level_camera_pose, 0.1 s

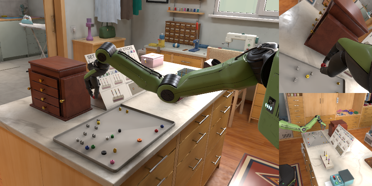R -182 411 1019, 12 99 0, -72 9 69, 3, tips 15 34 124, 16 60 125, 7 44 64, -10 41 57. Base. Camera 551, 1 36 93, 100 -4 0
R454603505512599500428509569003t500500500i500500500m500500500r500500500 B500500500

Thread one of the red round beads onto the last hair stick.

R463597515512599500440507580000t500505498i501495499
